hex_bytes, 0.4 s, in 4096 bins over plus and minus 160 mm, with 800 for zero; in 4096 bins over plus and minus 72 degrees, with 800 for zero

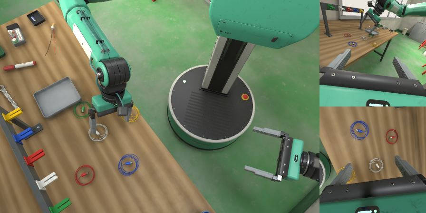R -159 723 266, -18 91 -38, -80 -36 -47, 110. L 276 664 166, -92 19 35, 34 -6 94, 110. Camera 871, 0 91 41, 100 -1 0

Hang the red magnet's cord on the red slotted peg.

A118D77CE79980C71A0007FF8007FC800800800000
